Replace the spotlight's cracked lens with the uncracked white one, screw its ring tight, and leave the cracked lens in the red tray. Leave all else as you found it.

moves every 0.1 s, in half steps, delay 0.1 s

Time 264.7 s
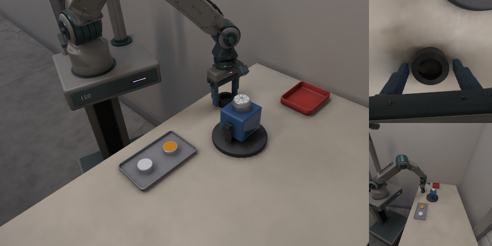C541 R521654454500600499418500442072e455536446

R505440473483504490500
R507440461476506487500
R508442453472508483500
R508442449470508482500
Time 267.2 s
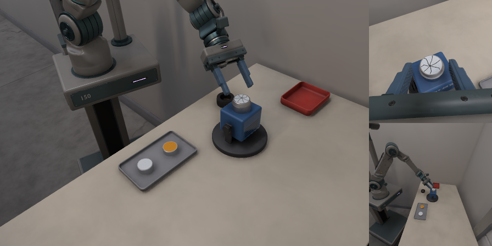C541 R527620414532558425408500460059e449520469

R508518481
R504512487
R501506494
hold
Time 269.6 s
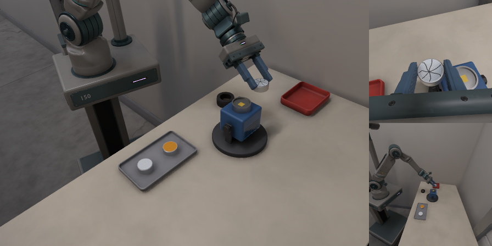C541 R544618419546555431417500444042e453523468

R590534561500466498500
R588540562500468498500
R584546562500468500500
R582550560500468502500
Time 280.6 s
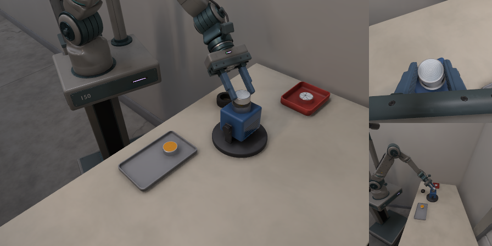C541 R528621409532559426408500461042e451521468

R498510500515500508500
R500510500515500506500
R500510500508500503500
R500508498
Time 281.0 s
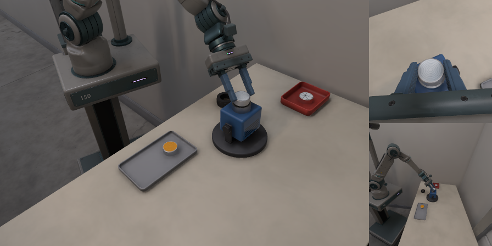C541 R528622410529567432408500461042e450521466

R500508498
R500508498494500497500
R498506502487500494500
R499504504485500494500
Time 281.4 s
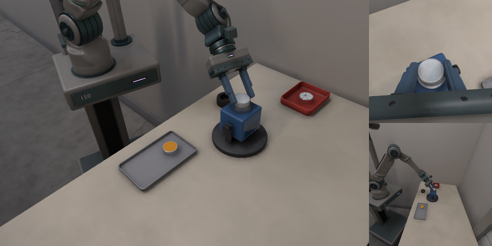C541 R528624409530565430408500461042e452522466

R500502502489500495500
hold
R500504500
hold
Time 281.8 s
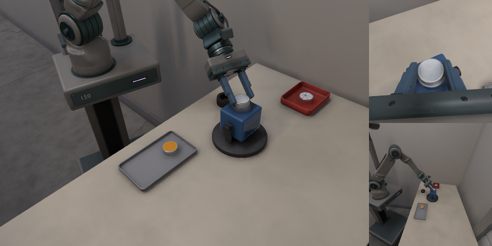C541 R528624410532559426408500461042e453523467

hold
R500500500500500500500
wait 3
R500500500500500500516
hold
hold
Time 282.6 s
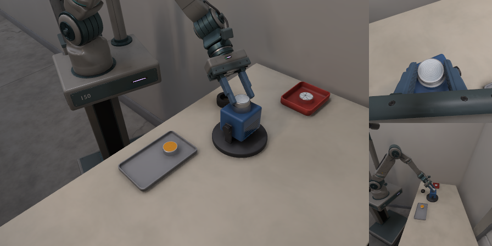C541 R528624410532559426408500461058e453523467

hold
R498498500
R497494504
R495490511502500502509
R493482521504498501500
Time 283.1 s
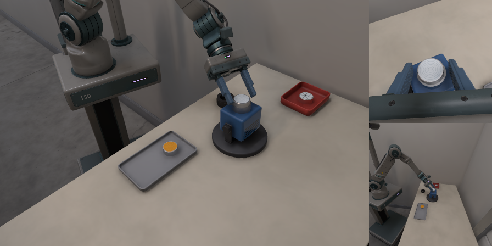C541 R528623411532559426408500461066e452522468

R490482529507498505511
R489490538513496508500
R493502545520494514505
R494514549524492517500
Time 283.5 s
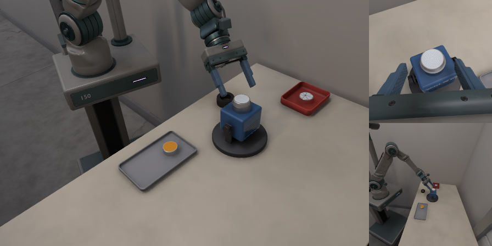C541 R526621419530568433409498458082e447518471

R494522553528490519500
R494526553531488520500
R494530553533488520500
R492534553533488520500
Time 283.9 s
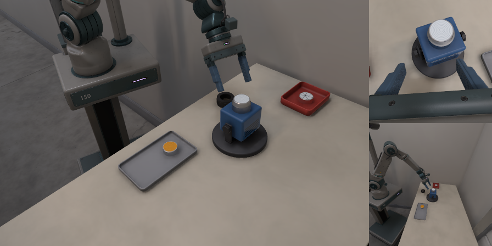C541 R525626430524585453414496450082e445518468

R490538554531490520500
R491542556531490520500
R491546556531488520500
R491550556531488520500
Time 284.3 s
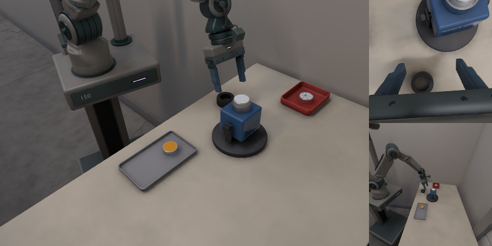C541 R524634441515595473418497443082e446521462

R490548554530490518500
R490544548526492517500
R492534537522492513500
R495524527515494510500
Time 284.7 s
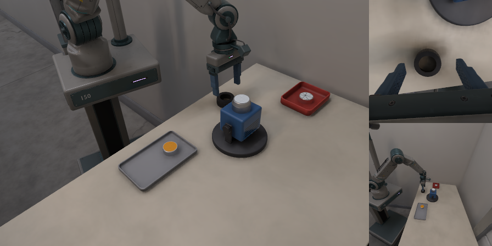C541 R522644452504600494422499437082e451528453

R496512515509498507500
R497504506
hold
hold
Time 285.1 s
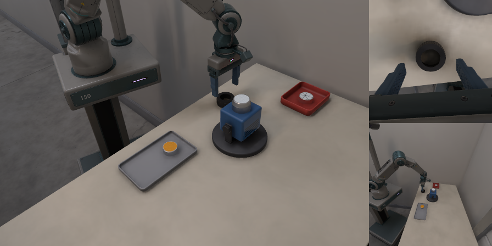C541 R521646455500600500423500436082e453532449

hold
R500508500500500500497
R500516500500500500492
R500528500
R500536500500500500495
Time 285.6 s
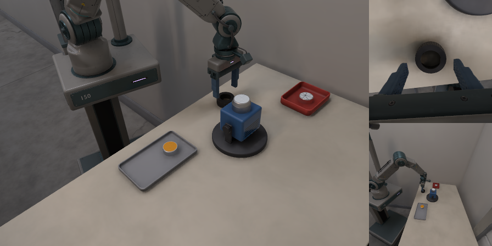C541 R521650455500600500423500436074e454534448

R500542500
R500540498
R500530498
R500520500
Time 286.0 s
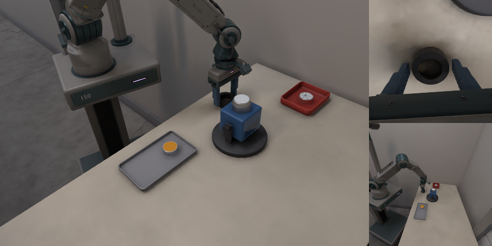C541 R521658455499600500423500436069e458538447

hold
R500502500500500500497
hold
R498500500500500500482
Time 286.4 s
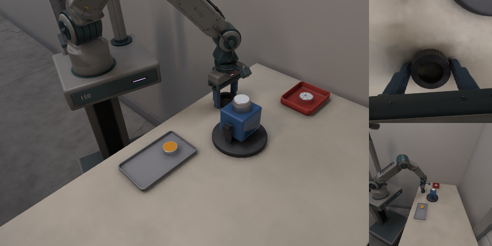C541 R521659455500600500424500436066e459539447

hold
R500500500
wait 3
R500492500
R500482498
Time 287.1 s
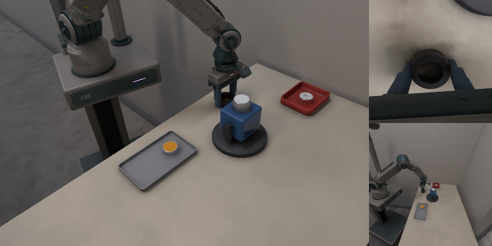C541 R521659455500600500424500436057e458538447

R499466492500498498500
R502450486500496500500
R505434473500494500500
R507424461500494500500
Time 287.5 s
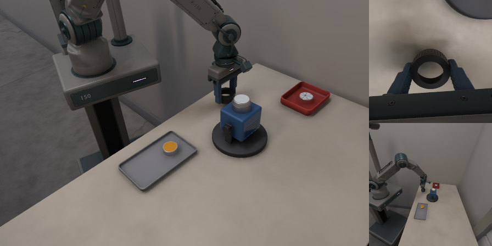C541 R522650453500600500425500434057e453534447

R508416449500492500500
R509416444500490500500
R511418440500490500500
R512424434500490502500
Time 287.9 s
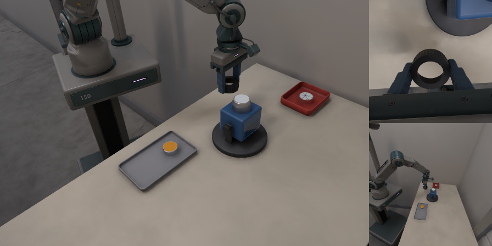C541 R524633441500600500429500429057e445530445

R511436426500488502500
R512450420500486500500
R512466418500486500500
R512482420500486500500
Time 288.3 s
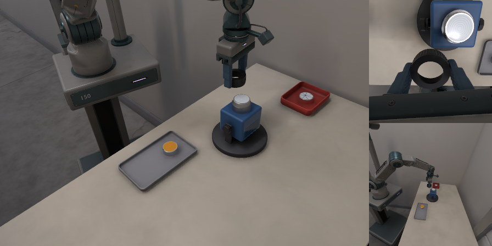C541 R526620425500600500436500423057e444533440

R510498432498488500500
R506506451498492500500
R503508475
R501508490500498498500
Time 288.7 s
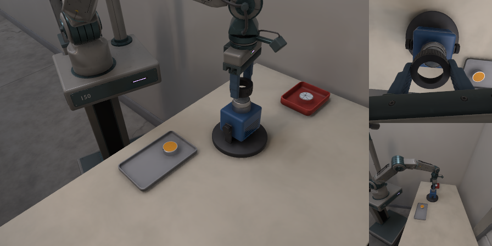C541 R527619413500600500442500418057e445538436

R500506498
hold
hold
hold
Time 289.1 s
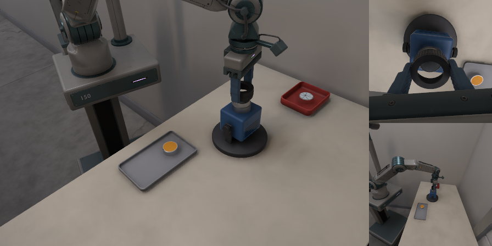C541 R527620412500600500443500418057e445539435

R498518502491500489500
R498534502485500480500
R496528502490500483500
R500514500
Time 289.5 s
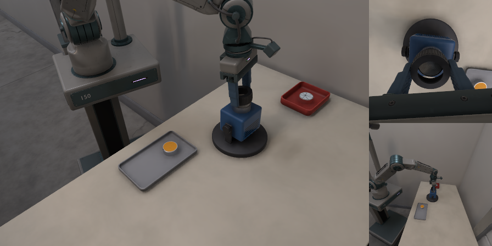C541 R527625412509599493443500418057e442536436

R504506498
R505502495
R504500498502500502500
R504502498505500505500
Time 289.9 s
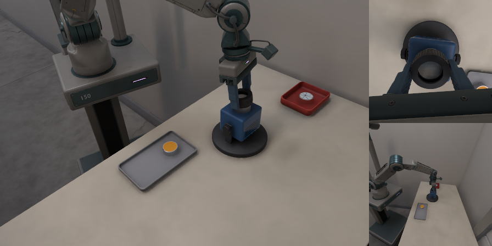C541 R528626412510599493443500418057e442536436

R504506498505500509500
R502508500505500511500
R500508500507500509500
R500506500507500507500
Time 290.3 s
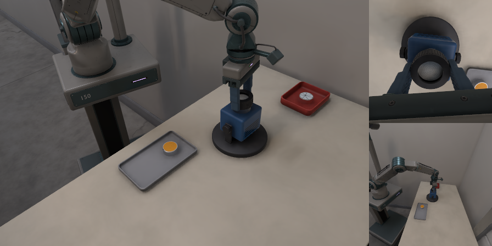C541 R528627412503600498443500418057e445539435

hold
R500502500500500502500
hold
hold
R500500500500536500500
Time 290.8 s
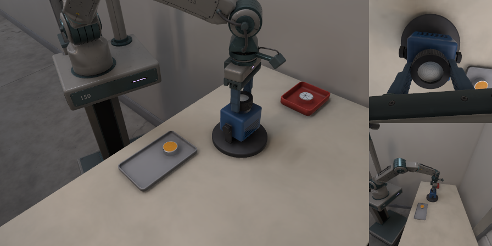C541 R528628412500600500443500418057e446541434

R500500500500576500500
R500502500500598500500
R500502500500606500500
R500502500500610500500
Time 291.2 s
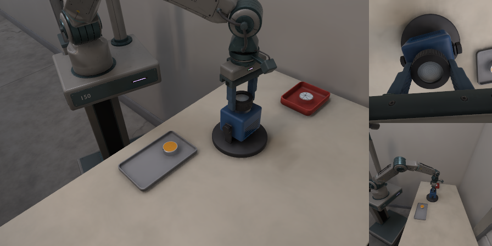C541 R528628412500600500408500461057e449539438

R500502500502610498500
R498502500502610498500
R498502500500612498500
R498502500500612498500
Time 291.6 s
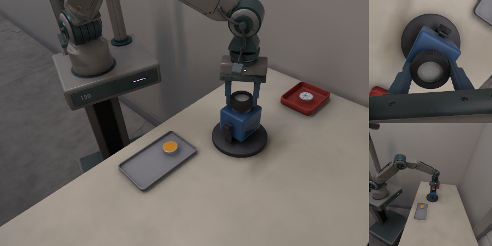C541 R528628412500600500409500542057e452536444

R498502502500610498500
R498502502500610498500
R498502502500612498500
R498502502500612498500
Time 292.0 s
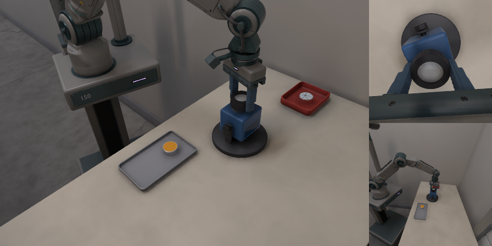C541 R528628412500600500470500595057e456534450

R498502502500610498500
R498502502502610500500
R497502504502612500500
R499502504502612500500
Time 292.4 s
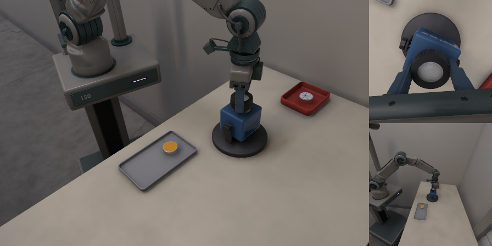C541 R528628411500600500541500591057e458533453

R499502504502610500500
R499502504502610500500
R499502504502612498500
R499502504502612498500
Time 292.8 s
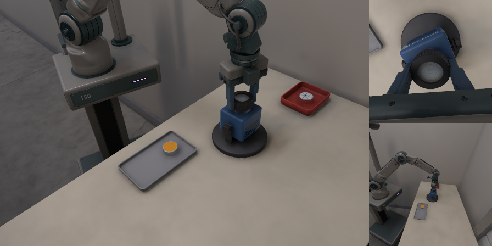C541 R528628411499600500595501531057e462533459

R500502504502610498500
R500502504502610498500
R500502504502612498500
R500504504502612498500
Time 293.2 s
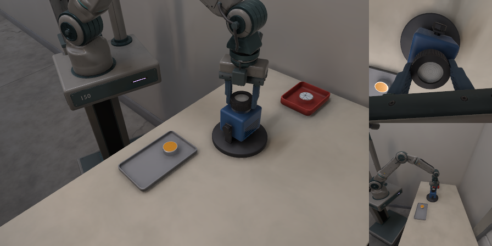C541 R528628411499600500587500450057e466534464

R500504504500610498500
R500504504500610500500
R500504504500610500500
R500504504500610500500
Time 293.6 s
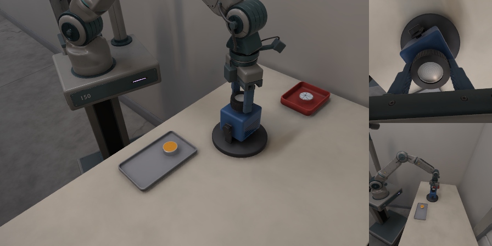C541 R528628411500600500522500402057e470535469

R500504502502608500500
R500504502502592500500
R500504502500572500500
R500504502500544500500
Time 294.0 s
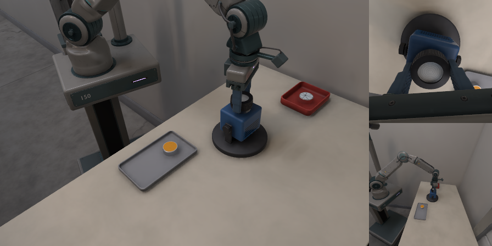C541 R528628411500600500447500415057e473537474

R500504502502522500510
hold
R500504502500502500500
hold
